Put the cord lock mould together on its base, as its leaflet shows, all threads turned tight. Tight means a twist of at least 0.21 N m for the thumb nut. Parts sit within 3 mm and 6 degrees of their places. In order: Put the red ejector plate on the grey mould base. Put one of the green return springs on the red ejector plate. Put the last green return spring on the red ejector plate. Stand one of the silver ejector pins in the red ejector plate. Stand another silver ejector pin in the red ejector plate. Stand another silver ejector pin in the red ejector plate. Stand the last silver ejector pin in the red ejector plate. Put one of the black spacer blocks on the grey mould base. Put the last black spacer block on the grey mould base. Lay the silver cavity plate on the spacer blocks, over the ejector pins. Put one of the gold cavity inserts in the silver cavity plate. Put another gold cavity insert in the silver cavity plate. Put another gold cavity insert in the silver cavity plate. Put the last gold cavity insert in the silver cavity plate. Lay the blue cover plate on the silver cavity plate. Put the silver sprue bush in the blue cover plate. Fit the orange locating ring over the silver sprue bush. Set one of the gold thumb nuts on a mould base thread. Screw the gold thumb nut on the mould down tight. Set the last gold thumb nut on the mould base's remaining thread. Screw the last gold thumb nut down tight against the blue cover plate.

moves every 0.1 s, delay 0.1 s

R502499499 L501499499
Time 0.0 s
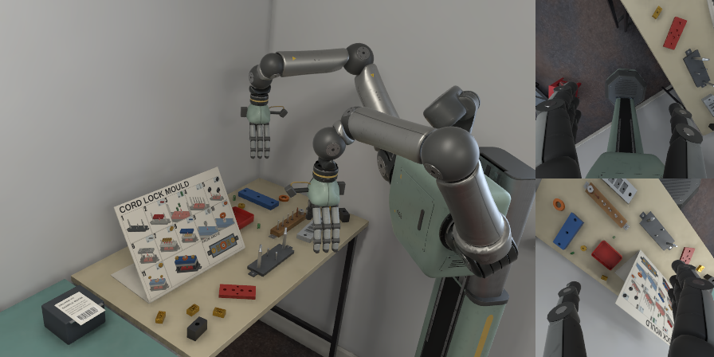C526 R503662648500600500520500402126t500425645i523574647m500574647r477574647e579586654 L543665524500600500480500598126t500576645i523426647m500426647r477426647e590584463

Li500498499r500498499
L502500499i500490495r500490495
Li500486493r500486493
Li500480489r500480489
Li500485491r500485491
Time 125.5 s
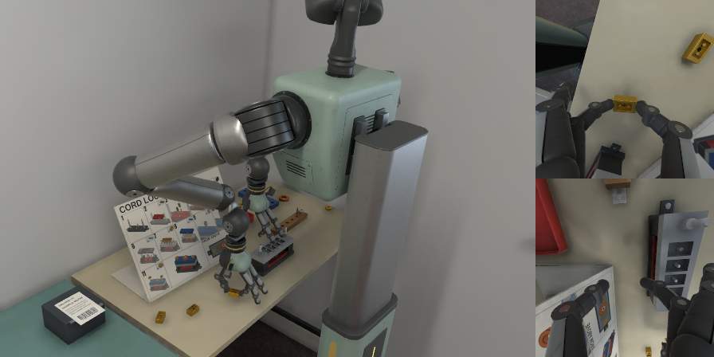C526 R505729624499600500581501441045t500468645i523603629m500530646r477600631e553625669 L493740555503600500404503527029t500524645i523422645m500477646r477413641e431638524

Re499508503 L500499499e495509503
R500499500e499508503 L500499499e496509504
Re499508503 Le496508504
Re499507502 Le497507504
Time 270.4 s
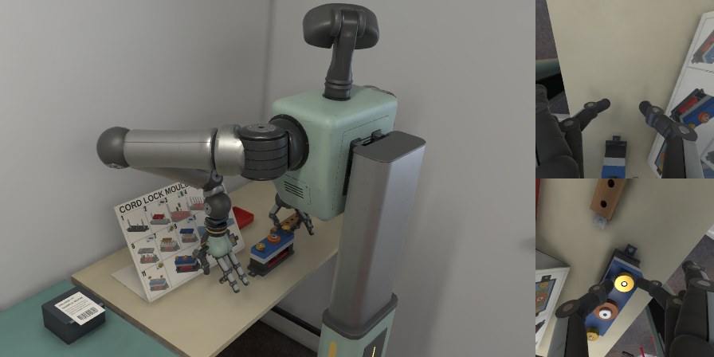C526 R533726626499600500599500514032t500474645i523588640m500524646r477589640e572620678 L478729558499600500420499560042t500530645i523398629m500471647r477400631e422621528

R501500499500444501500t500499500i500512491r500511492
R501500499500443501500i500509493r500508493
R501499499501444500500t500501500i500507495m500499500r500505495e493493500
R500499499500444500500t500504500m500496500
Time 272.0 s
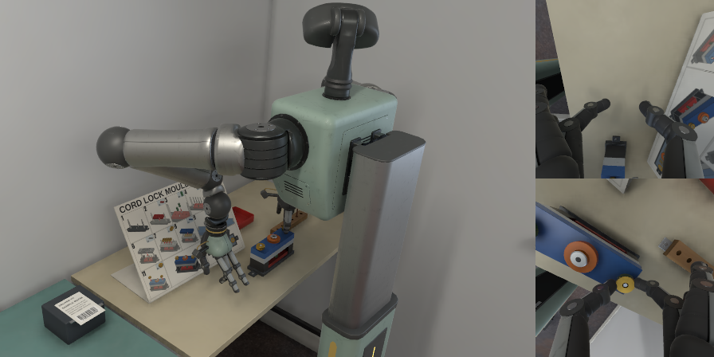C526 R533726626499600500511500599022t500480644i523593637m500520646r477592638e569616678 L478729558499600500420499560042t500530645i523398629m500471647r477400631e422621528

R501499499500556500500
R501500499500556500500i500497502r500496502
R501500498500556500500i500495503r500493504
R501499498500557500500e502504500
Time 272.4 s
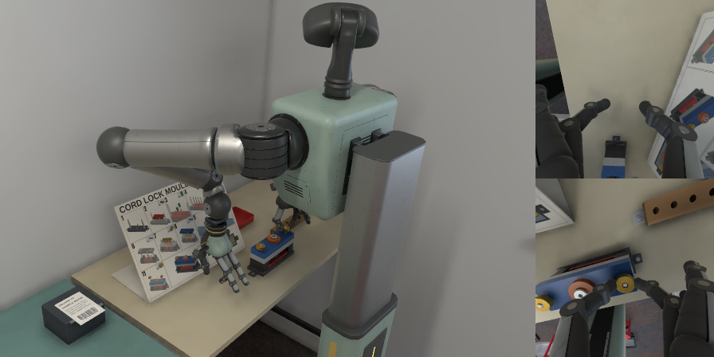C526 R533726626499600500587501548022t500480644i523586642m500520646r477586641e571619678 L478729558499600500420499560042t500530645i523398629m500471647r477400631e422621528

R501499498500556500500i500497501r500494503
R501499498500556500500
R501499498500556500500i500498501r500497501
R501499498500557500500i500496502r500497501e501504499
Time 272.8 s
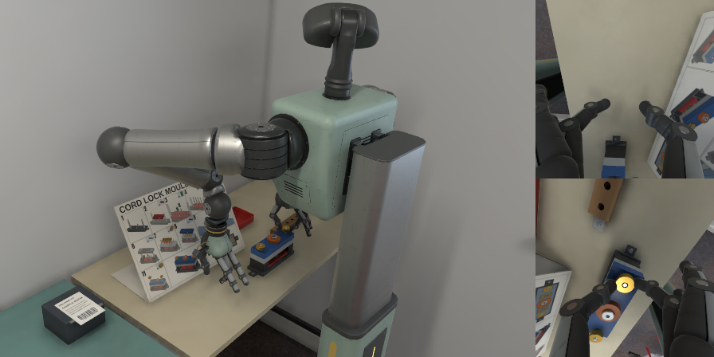C526 R533726626499600500594501467022t500480644i523582643m500519646r477580644e573622678 L478729558499600500420499560042t500530645i523398629m500471647r477400631e422621528

R501500498500557500500
R500499498500556500500t500509497i500498501m500487496
R500499498500556500500t500503499i500501499m500496499r500501500
R500500498500549500500t500500499i500503499m500501500e501503500
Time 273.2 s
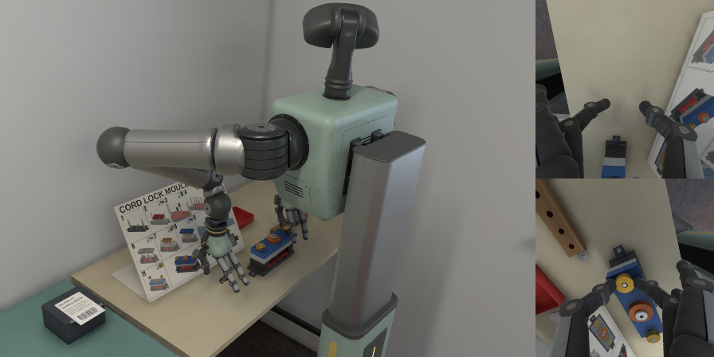C526 R533726626499600501546501411022t500479644i523579645m500519646r477578645e574623678 L478729558499600500420499560042t500530645i523398629m500471647r477400631e422621528

R500500498500509500500t500499500
R500499498500467500500m500501500
R500499499500447500500m500501500
R500499499500444500500t500498500m500503500e495494500
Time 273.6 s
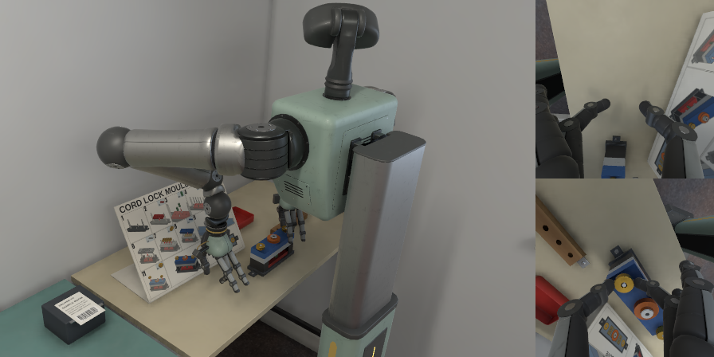C526 R533726626499600500559501420026t500477645i523582644m500521646r477579645e574623678 L478729558499600500420499560042t500530645i523398629m500471647r477400631e422621528

R501500499500443500500m500503500
R501500499500443500500t500497500
R500499499500444500500i500504497m500502500r500506497e495493501
R501499499500444500500i500510494r500513492
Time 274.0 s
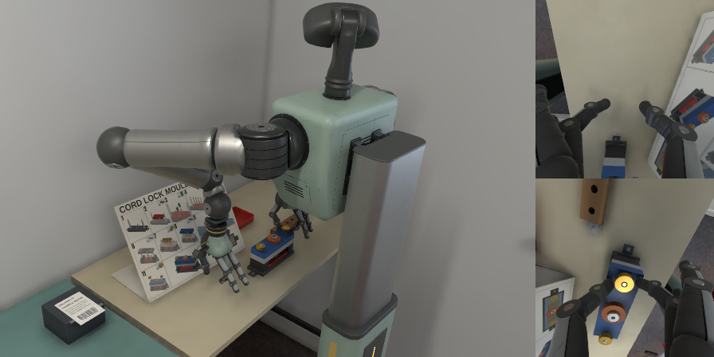C526 R533726626499600500598501482031t500475645i523582644m500523646r477579645e573622678 L478729558499600500420499560042t500530645i523398629m500471647r477400631e422621528

R500499500500444500500i500512493r500514492
R501499499500444500500i500513491m500501500r500513491e496493501
R501499499500443501500i500511491r500512491
R500499500500444501500t500501500i500508493m500499500r500510492
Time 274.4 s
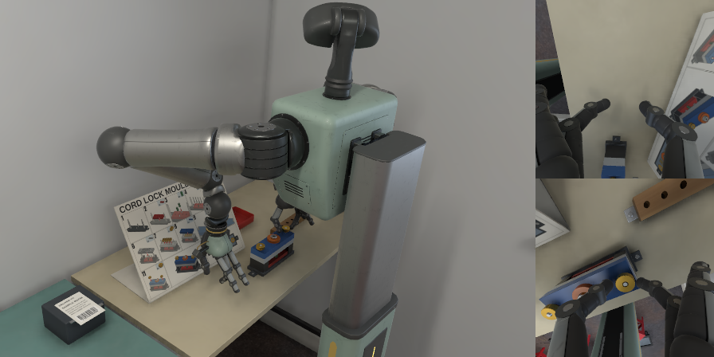C526 R533726626499600501571500571033t500474645i523595635m500525646r477596635e570618678 L478729558499600500420499560042t500530645i523398629m500471647r477400631e422621528

R500499499500445500500t500505500m500495500e495494500
R501500499500444500500
R501500499500443500500m500495500
R501499499500452500500t500505500i500504496m500501500e494492499
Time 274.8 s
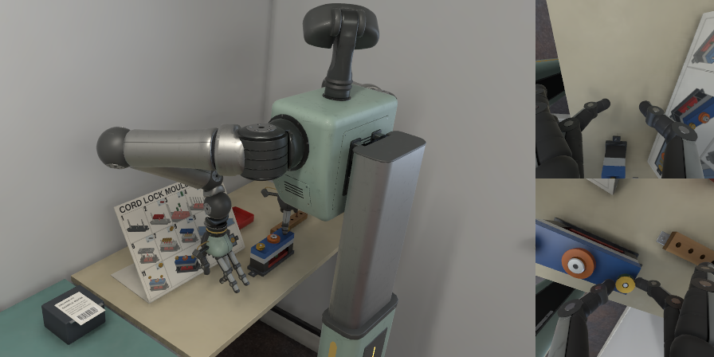C526 R533726626499600500505500600027t500477645i523598633m500522647r477603629e569616678 L478729558499600500420499560042t500530645i523398629m500471647r477400631e422621528

R501499499500491500500t500502500m500496499
R500499499500533500500t500506498i500502499m500488496r500497503
R501500499500552500500t500510496i500498501m500481493r500494505
R501499499500556500500t500511496i500495504m500480493r500492506
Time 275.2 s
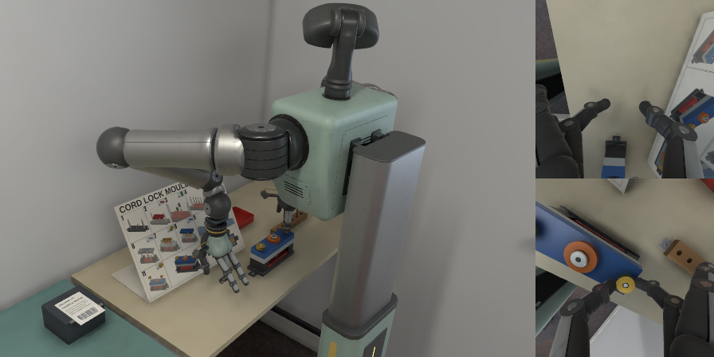C526 R533726626499600500510500599023t500480645i523599633m500520646r477602630e568616678 L478729558499600500420499560042t500530645i523398629m500471647r477400631e422621528

R501499499500556500500t500512496i500494505r500493505e503504500
R501499499500557500500i500493505m500481493r500494505
R501499498500557500500i500493505r500493504
R501499498500557500500r500493504
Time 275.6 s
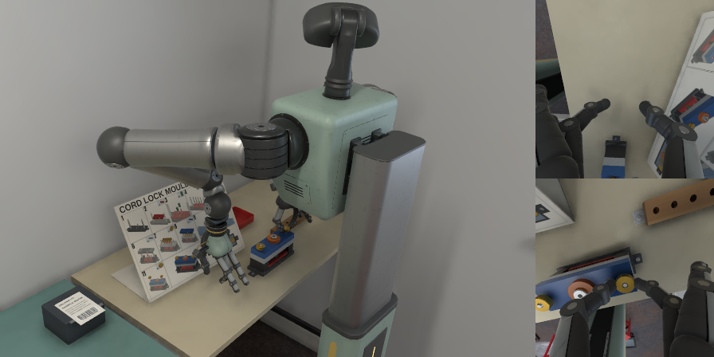C526 R533726626499600500581501558022t500480644i523592638m500519646r477594636e571618678 L478729558499600500420499560042t500530645i523398629m500471647r477400631e422621528

R501499498500557500500i500495503r500493504e502504500
R501499498500555500500i500497502r500493504
R501499498500557500500r500493504
R500499498500557500500i500498501r500493504
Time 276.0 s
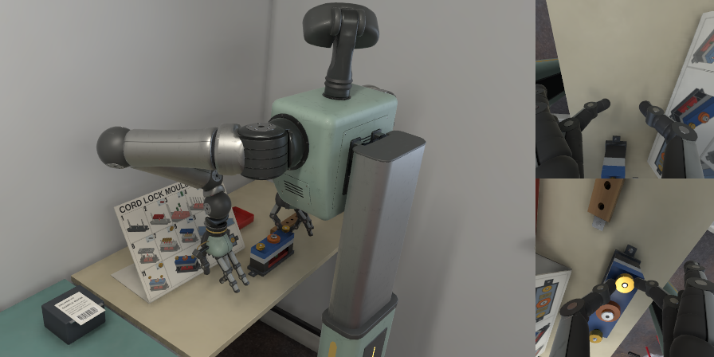C526 R533726626499600500594501466022t500480645i523587641m500519646r477583642e573622678 L478729558499600500420499560042t500530645i523398629m500471647r477400631e422621528

R501499498500557500500i500499500r500494503e501504499
R500499498500556500500t500509496m500486495r500497501
R500499498500556500500t500503499i500501499m500495499r500501499
R500499498500549500500t500500499m500501500r500504498
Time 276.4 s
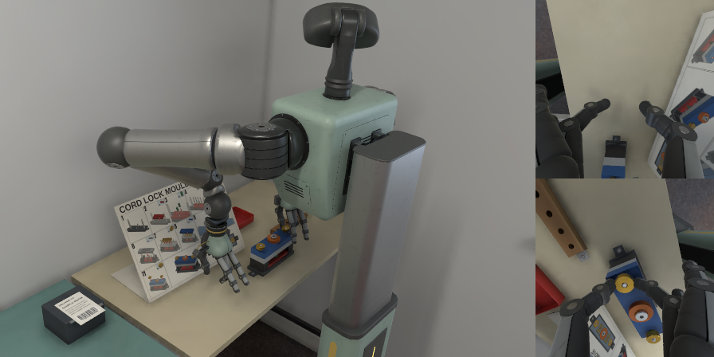C526 R533726626499600501546501411022t500479645i523585642m500519646r477578645e574623678 L478729558499600500420499560042t500530645i523398629m500471647r477400631e422621528

R500499498500509500500t500499500i500501500e498499500
R500500499500467500500i500500501m500501500
R500499499500447500500i500501500m500501500
R500499499500443500500t500498500m500503500e495494500
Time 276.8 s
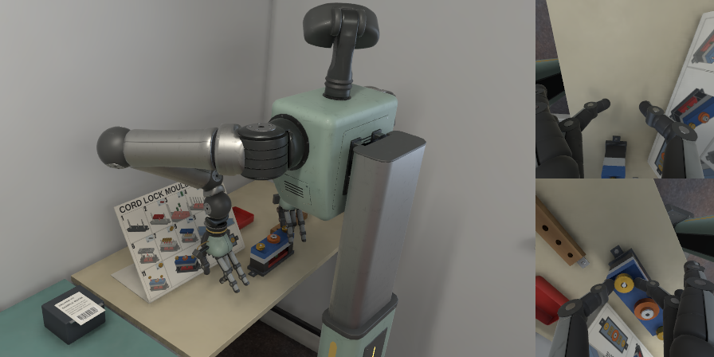C526 R533726626499600500550501414026t500477645i523587641m500520646r477582643e574624678 L478729558499600500420499560042t500530645i523398629m500471647r477400631e422621528

R501499499500443500500t500497500m500504500
R501499499500444500500i500499500
R501500499500443500500i500504497m500502500r500506497e495494500
R501500499500443500500i500506495r500512493
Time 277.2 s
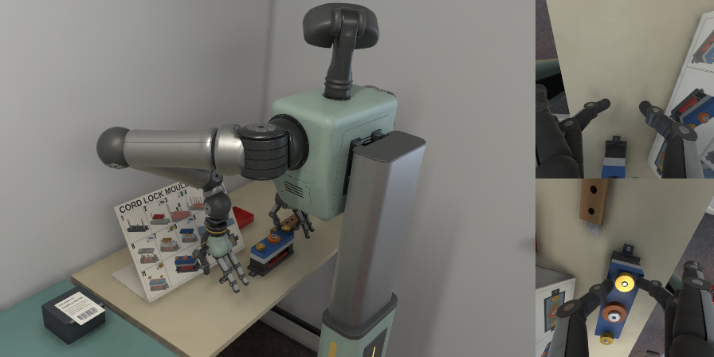C526 R533726626499600500598501481032t500475645i523586642m500524647r477582643e573622678 L478729558499600500420499560042t500530645i523398629m500471647r477400631e422621528

R500499500500443500500t500499500i500510493r500513491
R501499499500443500500i500511492r500513491
R501499499500443500500i500510493m500501500r500510492e495493500
R501499500500443500500t500502500i500507494m500498500r500507494
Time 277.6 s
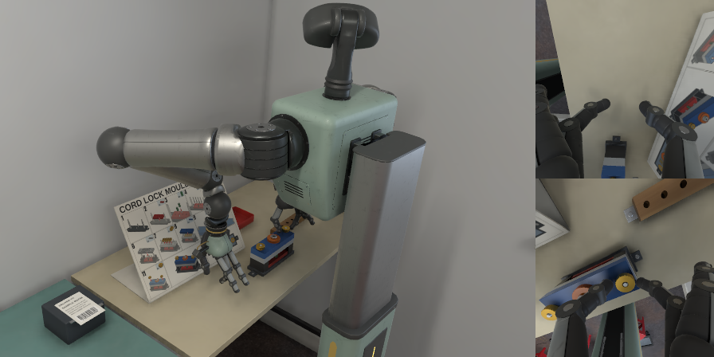C526 R533726626499600500578500562033t500474645i523598633m500524647r477598633e571619678 L478729558499600500420499560042t500530645i523398629m500471647r477400631e422621528

R500499500500443501500t500505500m500495500
R500500499500443500500i500502498e495493501
R501500499500444500500t500505500m500495500
R500499499500448500500t500505500m500499500
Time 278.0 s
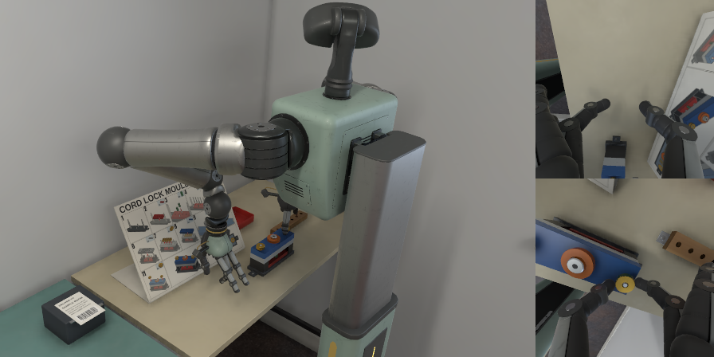C526 R533726626499600500504500600027t500477645i523601631m500521647r477598633e569616678 L478729558499600500420499560042t500530645i523398629m500471647r477400631e422621528

R501499499500468500500t500503499m500494498
R500499499500489500500t500507497i500499501m500486495r500501499
Rt500511495i500496504m500479492r500498502
Ri500493505m500481493r500495504
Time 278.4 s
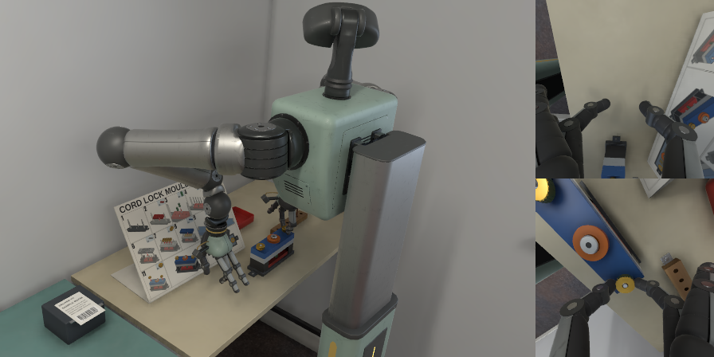C526 R533726626499600500465499594022t500480644i523599633m500519646r477596635e567615678 L478729558499600500420499560042t500530645i523398629m500471647r477400631e422621528

R501499499500504500500t500512496i500493506m500481493r500495504
R501498499500524500500i500493505r500495504e501500500
R501498499500545501500i500493504r500496503
R501499499500555501500i500493504r500497502
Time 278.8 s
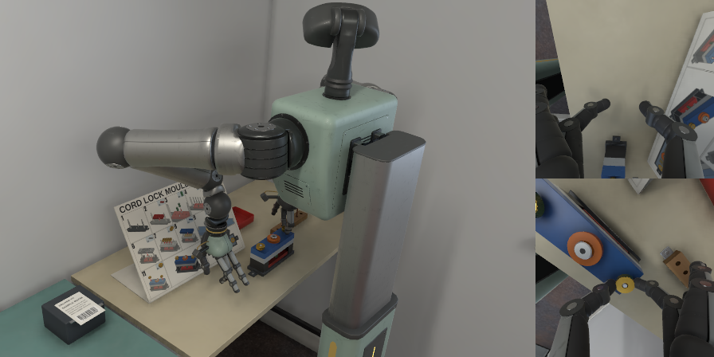C526 R533726626499600500489500599022t500480644i523591638m500519646r477592638e568615678 L478729558499600500420499560042t500530645i523398629m500471647r477400631e422621528

R501499499500557500500i500494503e502505499
R501498499500556500500i500493504
R501498498500557500500i500493503r500499501
R501499498500556500500
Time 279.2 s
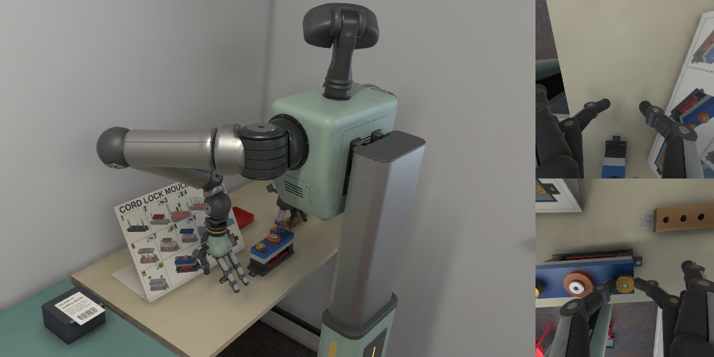C526 R533726626499600501575500566022t500480644i523582643m500519646r477589640e571619678 L478729558499600500420499560042t500530645i523398629m500471647r477400631e422621528

R501499498500557500500i500496502e502504500
R501499498500557500500
R501499498500556500500
R501499498500557500500
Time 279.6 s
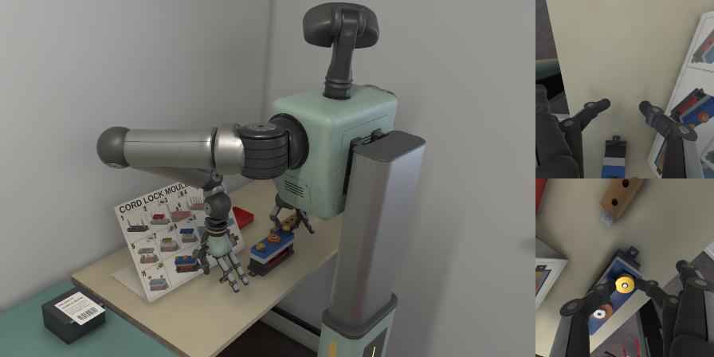C526 R533727626499600501600501498022t500480645i523578645m500519646r477587641e572620678 L478729558499600500420499560042t500530645i523398629m500471647r477400631e422621528

R500499498500557500500e502505500
R500499498500556500500
R500498498500556500500t500509497m500486495e502503500
R500499498500556500500t500503499m500495499
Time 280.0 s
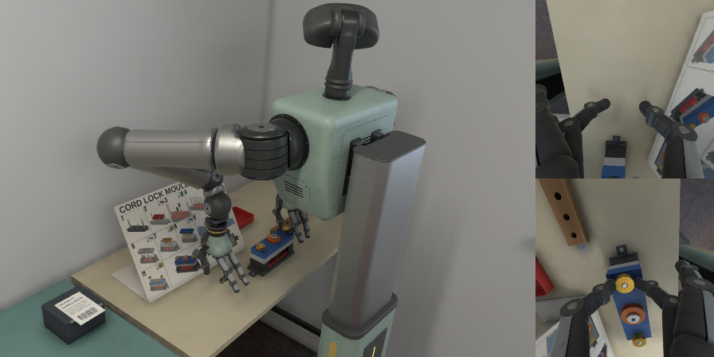C526 R533727626499600501563501423022t500480645i523578645m500519646r477587641e573623678 L478729558499600500420499560042t500530645i523398629m500471647r477400631e422621528

R500499498500548500500t500499500m500501500r500501500
R500499498500510500500
R500499499500466500500m500501500e496494501
R501499499500446500500t500500499m500501500
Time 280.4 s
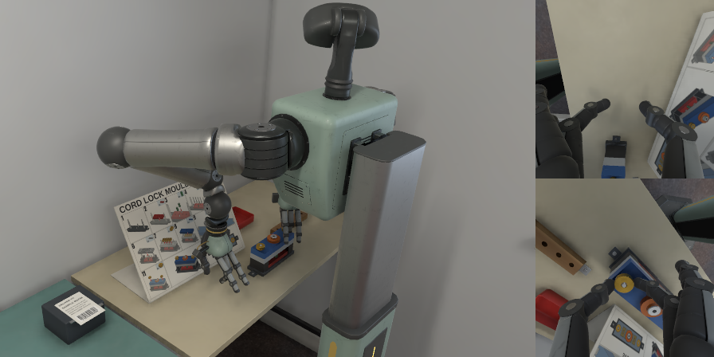C526 R533727626500600500541500409026t500477645i523578645m500520647r477587641e574624678 L478729558499600500420499560042t500530645i523398629m500471647r477400631e422621528

R500499499500443500500t500498500m500503500r500499501
R501499499500443500500t500496500m500504500
R501499499500444500500t500496500m500503500r500499501e495494500
R501499499500445500500t500498500i500508496r500505497
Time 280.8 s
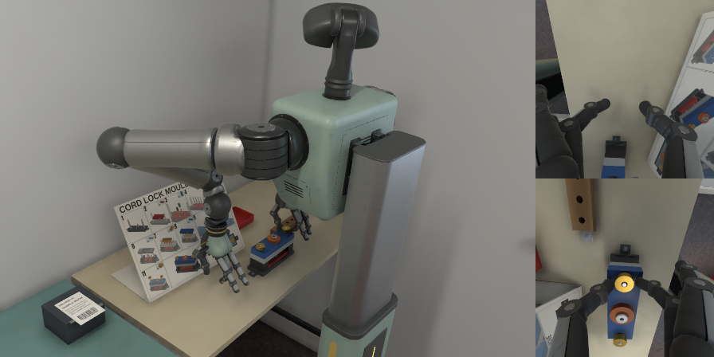C526 R533726626500600500592501462031t500475645i523578645m500523647r477587641e573622678 L478729558499600500420499560042t500530645i523398629m500471647r477400631e422621528

R500500499500444500500t500499500i500514492m500501500r500507495e495493501
R500500499500444500500i500517489r500512491
R500499500500443500500i500513491r500510493
R501499500500444500500i500511492r500506495e496493500
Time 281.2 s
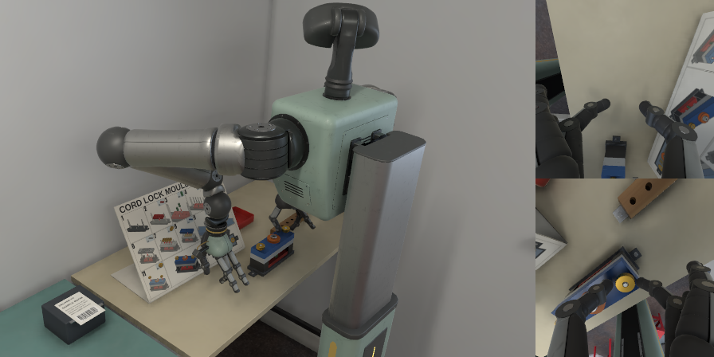C526 R533727626500600501590500544033t500474645i523592637m500525647r477594637e570620678 L478729558499600500420499560042t500530645i523398629m500471647r477400631e422621528

R501499499500443500500t500502500i500509493m500498500r500507494
R501499499500443500500t500505500m500495500
R501499499500443500500m500495500
R500499499500443500500t500505500m500495500e495493500
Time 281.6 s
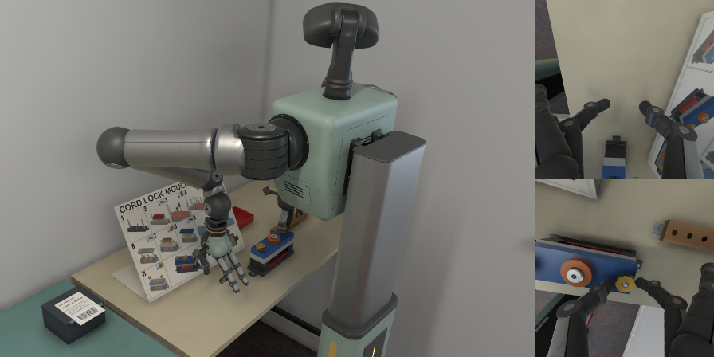C526 R533726626499600501525499597029t500476645i523601630m500522647r477602630e569617678 L478729558499600500420499560042t500530645i523398629m500471647r477400631e422621528

R500500499500452500500t500505500m500499500
R501500499500492500500t500504499i500499501m500492498r500499500
R501499499500533500500t500508497i500496504m500485494r500496503e504503502
R501499500500553501500t500511495i500494505m500479491r500494505
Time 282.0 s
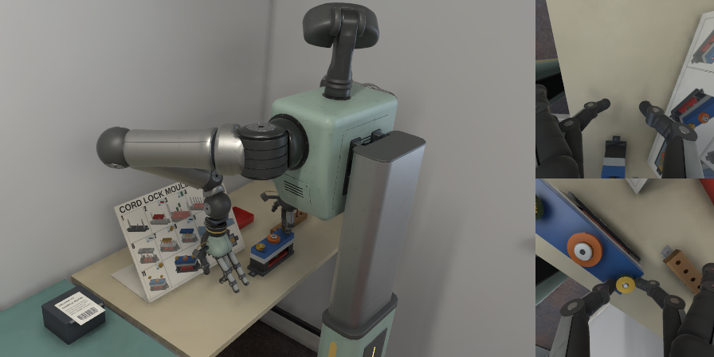C526 R533726626499600501489499599024t500479645i523602630m500521647r477601630e567616678 L478729558499600500420499560042t500530645i523398629m500471647r477400631e422621528

R501499499500557501500i500494505m500480492r500494505e505504501
R501499499500556500500t500512496i500494505m500480493r500494505
R500499498500556500500i500493505r500494505
R501499498500556500500r500493505
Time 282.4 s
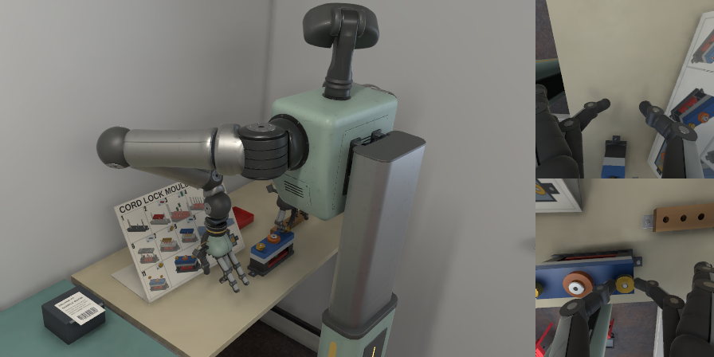C526 R533727626499600501567500574022t500480644i523596635m500519646r477595636e570618678 L478729558499600500420499560042t500530645i523398629m500471647r477400631e422621528

R501499498500557500500i500493505r500493504e503505500
R501499499500556500500i500493504m500480492
R501499498500556500500r500495503
R501499498500556500500i500497501r500493504e503504500
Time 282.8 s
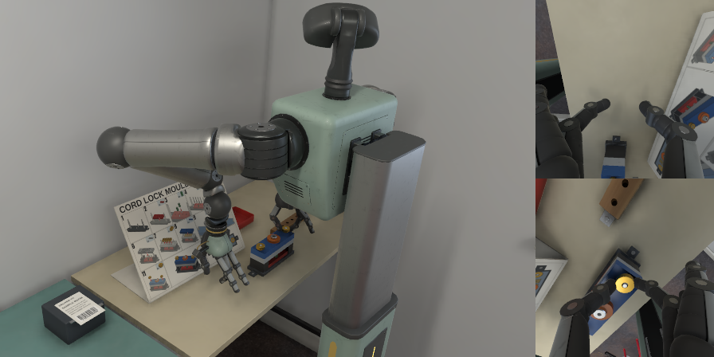C526 R533727626499600501600501497022t500480645i523587641m500519646r477587640e572621678 L478729558499600500420499560042t500530645i523398629m500471647r477400631e422621528

R500499498500556500500i500497502r500493504
R500499498500556500500t500513495i500495502r500495502
R500499498500556500500t500510497i500496502m500485495r500499501e504504501
R501499498500557500500t500503499i500500499m500495499r500502499
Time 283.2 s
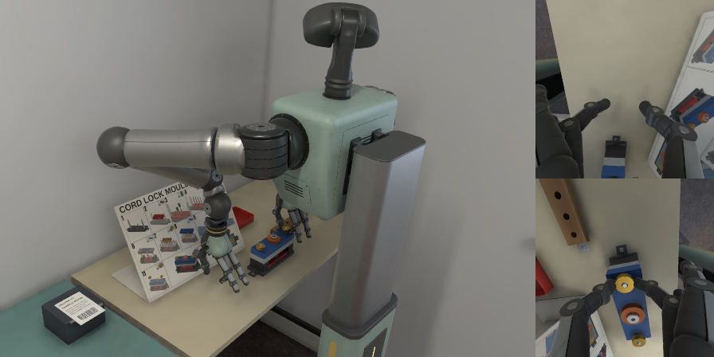C526 R533727626500600500556500417022t500480645i523581644m500519646r477580644e574624678 L478729558499600500420499560042t500530645i523398629m500471647r477400631e422621528

R500499498500550500500t500499500i500504498m500501500r500503499
R500499498500509500500
R500499499500467500500m500501500e495495500
R500500499500446500500t500500499m500501500
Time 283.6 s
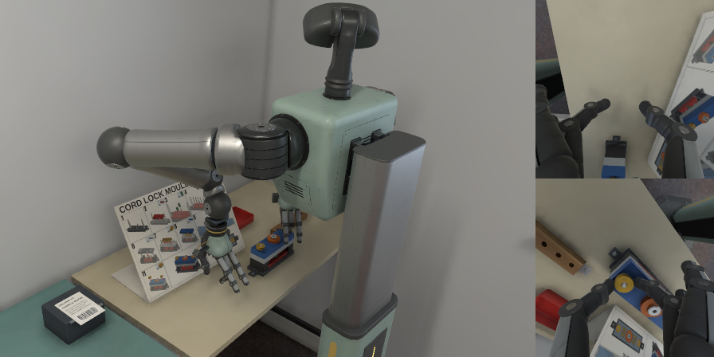C526 R533727626500600500531500405025t500477645i523584642m500520647r477583643e575625678 L478729558499600500420499560042t500530645i523398629m500471647r477400631e422621528

R500499499500443501500t500498500m500503500
R501499499500444500500t500496500m500505500e495494500
R501499499500444500500t500496500m500504500
R500499499500444500500m500502500
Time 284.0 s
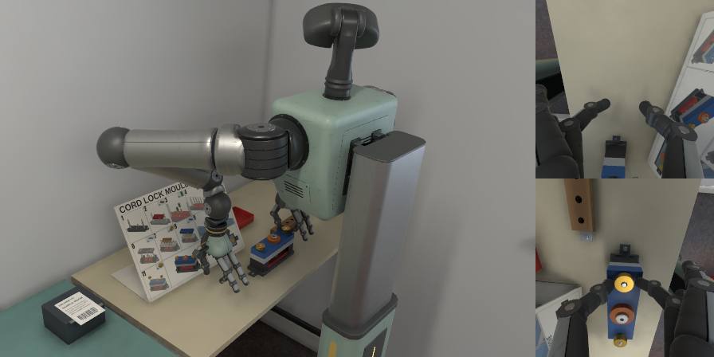C526 R533727626500600500592501461031t500475645i523585642m500524647r477584643e573622678 L478729558499600500420499560042t500530645i523398629m500471647r477400631e422621528

R501500499500443500500t500499500i500509495r500509494e496494501
R501500500500444501500i500513491r500511493
R501499500500444501500i500512492r500511492
R501499499500444500500i500508493r500511492e494492500
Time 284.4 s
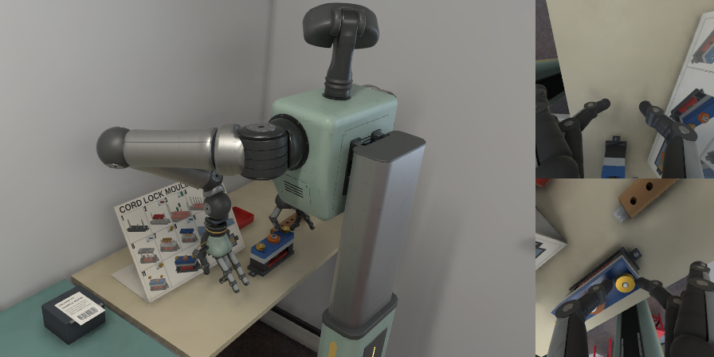C526 R533727626499600500584501554034t500474645i523595636m500525647r477593637e571620678 L478729558499600500420499560042t500530645i523398629m500471647r477400631e422621528

R500499499500444500500t500502500i500508493m500498500r500510492
R500499499500444500500t500505500m500494500
R501500499500443500500
R500499499500444501500t500505500m500494500e495493499
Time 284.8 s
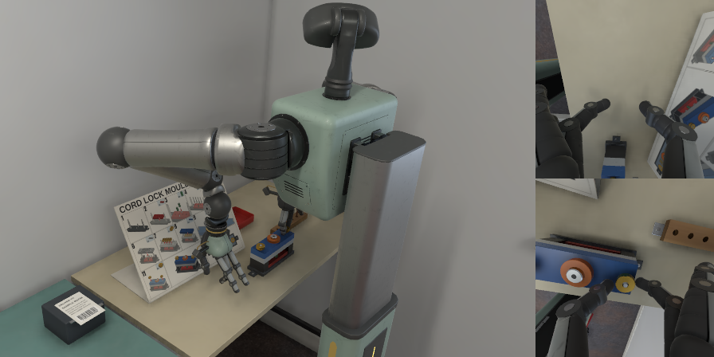C526 R533727626499600500515500599027t500477645i523599632m500522647r477602630e569617678 L478729558499600500420499560042t500530645i523398629m500471647r477400631e422621528

R500499500500448501500t500505500m500499499
R501499499500467500500t500502499m500494498
Rt500507497i500500499m500487495r500497502
Rt500511495i500497503m500480492r500494505
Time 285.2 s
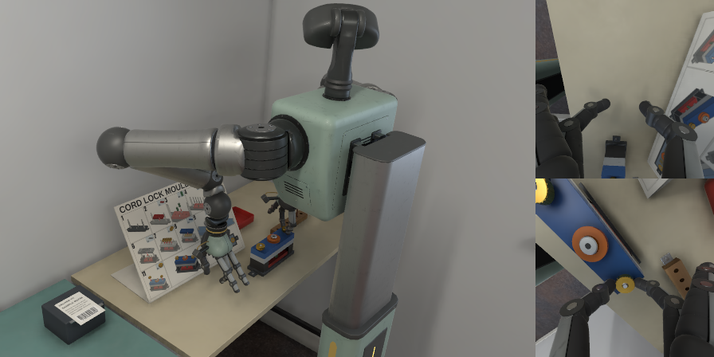C526 R533727626499600500465499594024t500479645i523599632m500520647r477602630e568615678 L478729558499600500420499560042t500530645i523398629m500471647r477400631e422621528

Rt500511496i500494504m500480492r500494505
Rt500511496i500494504m500480493r500494505
Ri500494504r500494505
Rt500518493i500493504m500471487r500493505
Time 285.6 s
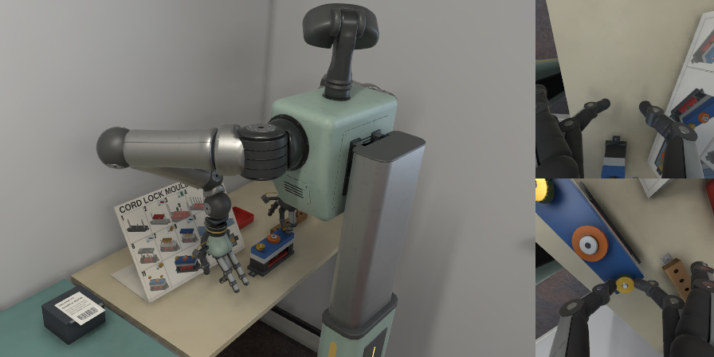C526 R533727626499600500465500594022t500480644i523592637m500519646r477596635e568615678 L478729558499600500420499560042t500530645i523398629m500471647r477400631e422621528

Rt500523489i500493504m500463480r500494504
R501499499500506500500t500524489i500493504
R501499499500518500500t500524489i500493504m500463480r500495503
R501499499500528500500i500493504r500495503
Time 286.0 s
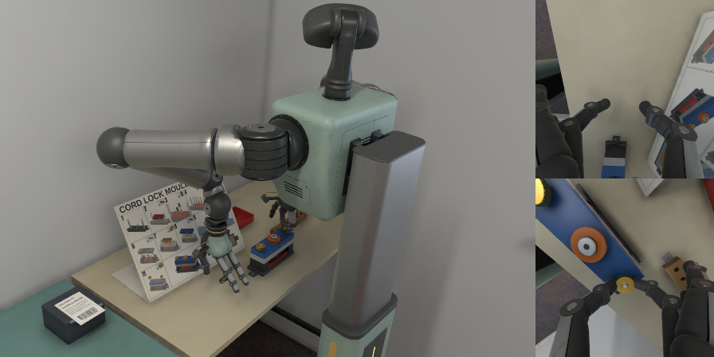C526 R533727626499600500472500596021t500480644i523585642m500519646r477589640e568615678 L478729558499600500420499560042t500530645i523398629m500471647r477400631e422621528

R501499499500530500500r500495503
R501499499500530500500
R501499499500530500500e500500500
R501499499500531500500
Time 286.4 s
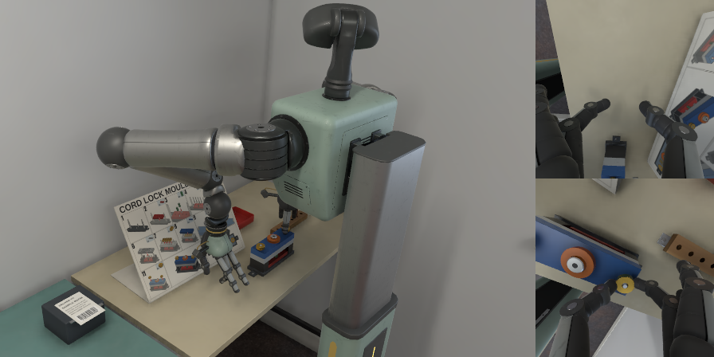C526 R533727626499600500517500599021t500481644i523579645m500519646r477584643e569617678 L478729558499600500420499560042t500530645i523398629m500471647r477400631e422621528

R501499498500530500500
R501499498500530500500
R501499498500530500500
R501499498500530500500
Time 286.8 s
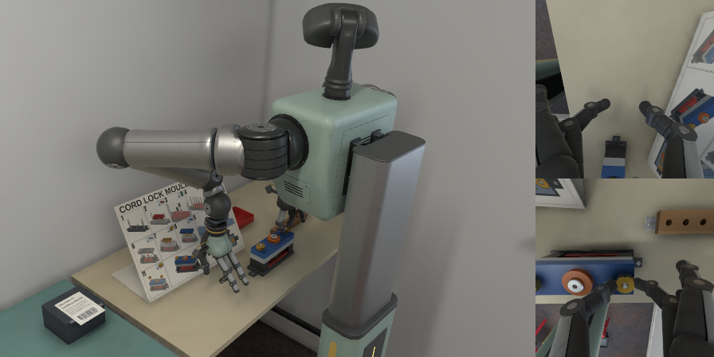C526 R533727626499600501559500581021t500481644i523579645m500519646r477584643e570618678 L478729558499600500420499560042t500530645i523398629m500471647r477400631e422621528

R501499498500530500500
R501499498500529500500
R501498498500530500500e501500501
R501498498500530500500
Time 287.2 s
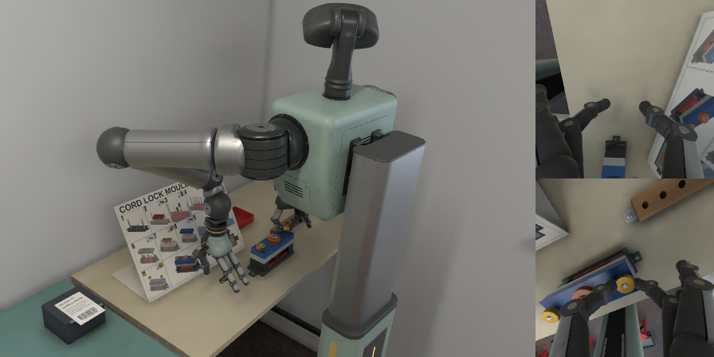C526 R533727626499600501591500541021t500480644i523579645m500519646r477584643e571620678 L478729558499600500420499560042t500530645i523398629m500471647r477400631e422621528

R501499498500530500500
R501499498500530500500
R501499498499530500500
R501498498499530501500
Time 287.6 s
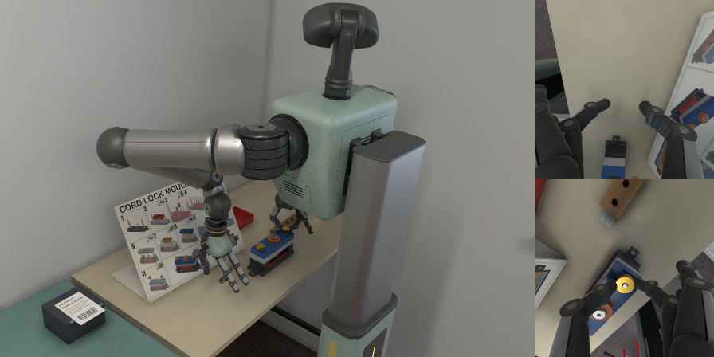C526 R533727626500600501600500503021t500480644i523579645m500519646r477584643e571621678 L478729558499600500420499560042t500530645i523398629m500471647r477400631e422621528

R501498498500530500500e501501500
R501499498500530500500
R500499498500530500500
R501498498500526500500
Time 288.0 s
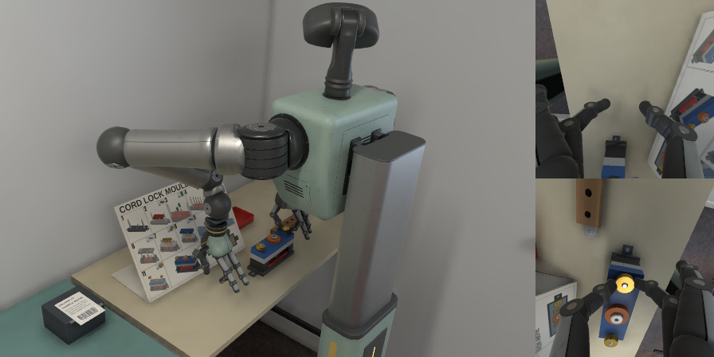C526 R533727626499600500591501459021t500480644i523579645m500518646r477584643e573622678 L478729558499600500420499560042t500530645i523398629m500471647r477400631e422621528

R501499498500518500500
R501499499500499500500
R501499500
hold
